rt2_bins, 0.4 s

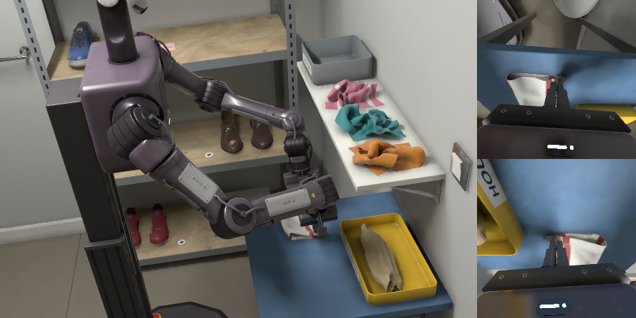R 527 -51 31, 7 34 -94, -100 0 -7, 3. L 519 56 32, 7 -35 -94, 100 0 7, 3. Base. Camera 240 -1318 1207, 4 82 -57, 99 -12 -9

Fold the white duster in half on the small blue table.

0 132 128 124 128 124 128 214 133 128 124 127 125 130 214 128 128 128
